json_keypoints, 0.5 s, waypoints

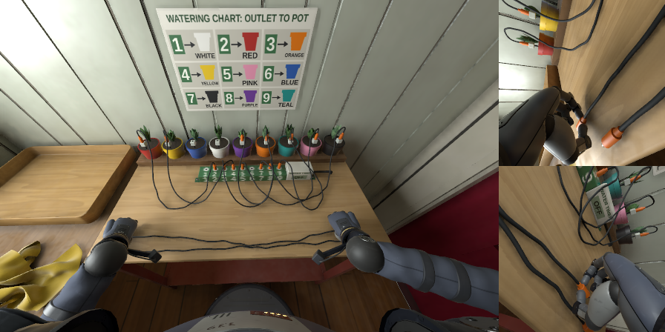R 350 -316 5, 8 -45 -89, 99 15 2, 1, tips 18 35 106, 18 58 107, 6 44 68, -10 41 61, -21 40 55. L 326 426 6, -2 57 -82, -100 -6 -1, 1, tips 18 -34 106, 19 -58 108, 6 -43 69, -10 -40 61, -21 -39 55. Base. Head 0 48. Camera 129 0 592, 67 0 -74, 0 -100 0
{"right": {"points": [340.4, -262.8, 112.2, 340.1, -317.9, 5.1, 360.9, -314.7, 5.5], "thumb": [17.8, 34.6, 105.8], "index": [18.4, 57.8, 107.3], "middle": [6.2, 43.5, 68.3], "ring": [-9.6, 40.5, 60.8], "little": [-20.7, 40.0, 54.8]}, "left": {"points": [328.7, 357.5, 103.9, 315.7, 425.6, 5.4, 336.9, 426.8, 5.7], "thumb": [17.9, -34.5, 106.0], "index": [19.4, -57.9, 107.7], "middle": [6.5, -43.5, 69.1], "ring": [-9.8, -40.0, 61.2], "little": [-20.6, -39.2, 54.9]}, "base": [0.0, 0.0, 0.000], "head": [-0.002, 0.837]}

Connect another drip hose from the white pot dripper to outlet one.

{"right": {"points": [354.8, -270.4, 136.1, 353.5, -313.1, 23.5, 373.3, -309.9, 23.9], "thumb": [17.9, 38.6, 103.9], "index": [19.4, 52.7, 105.4], "middle": [6.3, 44.6, 63.3], "ring": [-9.6, 40.5, 57.8], "little": [-21.0, 40.8, 51.7]}, "left": {"points": [341.0, 366.0, 129.5, 329.5, 421.5, 23.2, 349.9, 422.7, 23.6], "thumb": [17.9, -38.4, 104.1], "index": [19.2, -53.9, 105.7], "middle": [6.5, -43.5, 63.2], "ring": [-9.7, -40.9, 56.7], "little": [-20.7, -40.2, 51.9]}}
